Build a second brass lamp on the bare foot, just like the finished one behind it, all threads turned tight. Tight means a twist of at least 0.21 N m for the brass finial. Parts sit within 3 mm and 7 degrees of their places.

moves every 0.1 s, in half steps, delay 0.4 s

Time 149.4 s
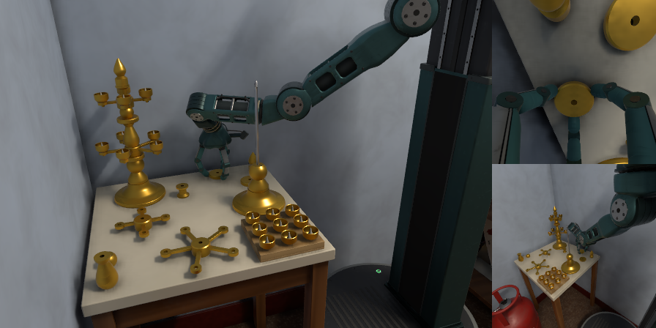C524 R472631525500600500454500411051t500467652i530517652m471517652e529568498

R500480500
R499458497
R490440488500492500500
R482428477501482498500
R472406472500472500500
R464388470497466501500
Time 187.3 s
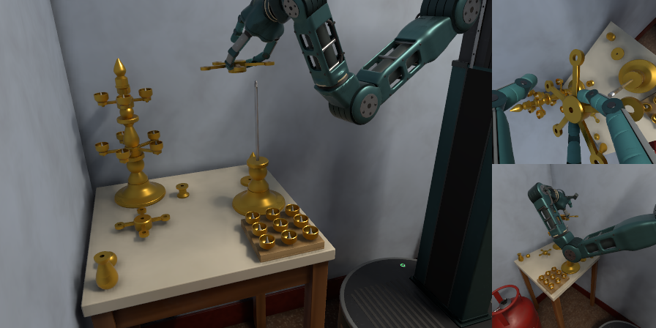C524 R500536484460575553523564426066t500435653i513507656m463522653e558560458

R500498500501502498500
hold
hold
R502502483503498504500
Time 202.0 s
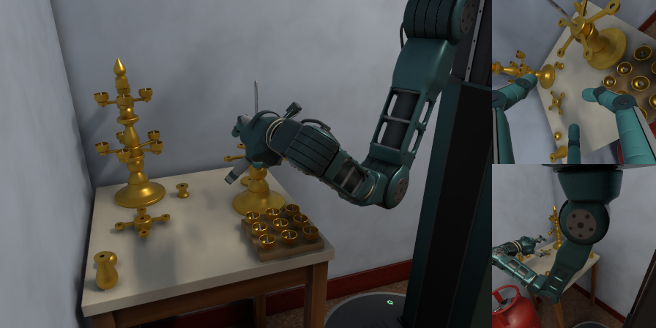C524 R491584432462565566537576447078t500434653i519511653m453527653e563592422

R387532452494462496500
R387532452488462496500
R389532452484460498500
R389536452480460498500
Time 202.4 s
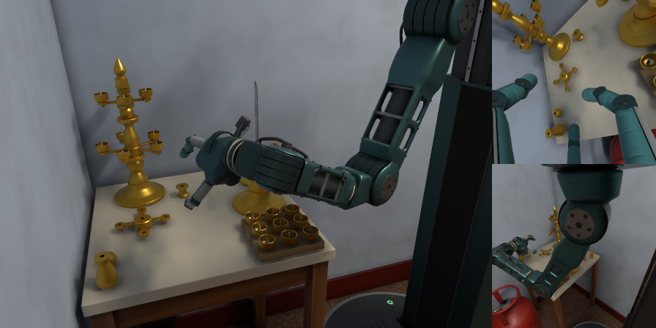C524 R467590422450566557554575461078t500435653i519511653m453527653e556588419

R391540454476462498500
R403542461472464496500
R418544469470468496500
R444538479474476496500
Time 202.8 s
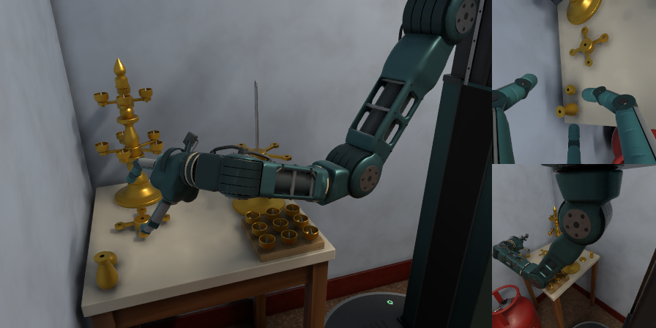C524 R444598412440572536565570470078t500435653i519511653m453527653e546582419

R468530488482484496500
R486516494490492498500
hold
hold
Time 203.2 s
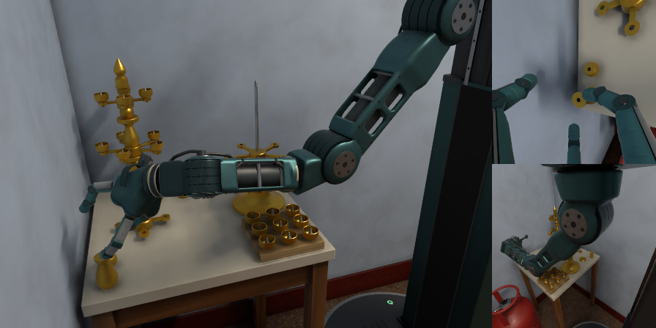C524 R427607405438578509574562472078t500435653i519511653m453527653e536575421

R500500500
Rt500493500i501501500m509495500
Rm514492500
Rt500493500
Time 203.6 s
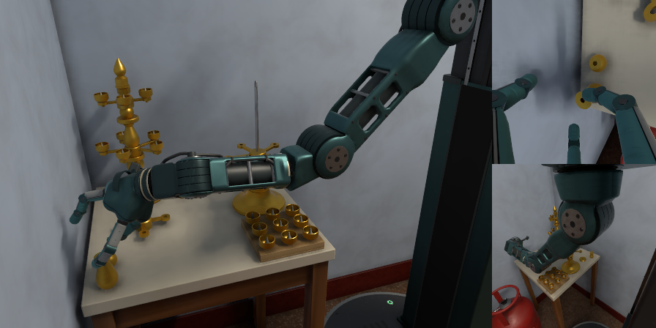C524 R425609404439579503575560472078t500435653i519511653m453527653e535574422

Rt500493500
hold
hold
hold
hold
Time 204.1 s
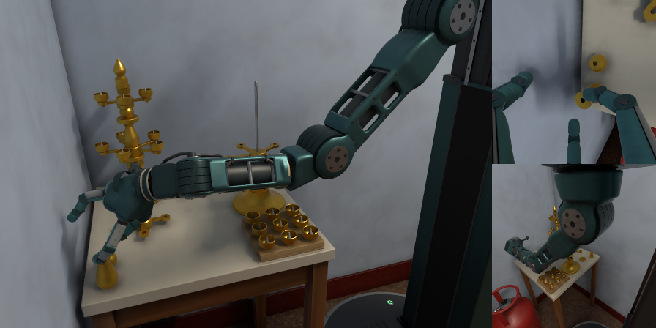C524 R425609404438579503575560472075t500427653i520512653m465520653e535574422

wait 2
R496514502
R492530504
R492540504
R494538502
R498530500
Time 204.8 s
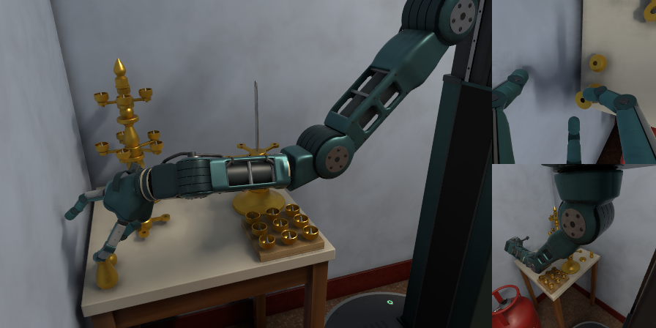C524 R425610404438579503575560472077t500422653i520512653m466519653e534574422

R500520500
hold
hold
hold
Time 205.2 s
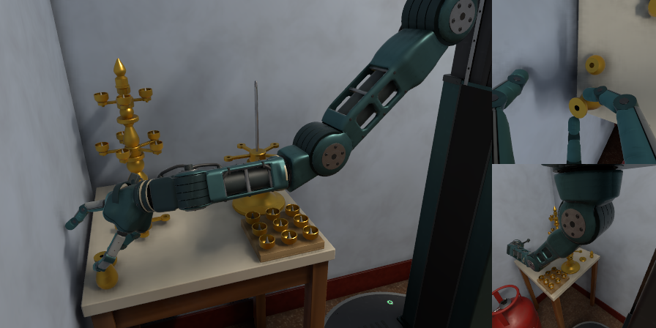C524 R423617404439579503575560472077t500422653i520512653m466519653e533572422

R500500500
Ri493496500m505497500
hold
hold
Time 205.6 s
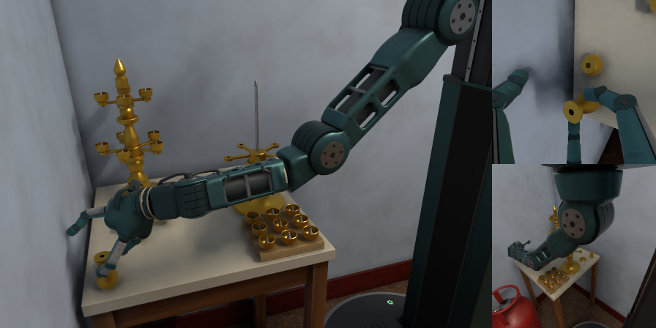C524 R423618404438579503575560472077t500422653i520512653m466519653e532572422

hold
hold
hold
hold
hold
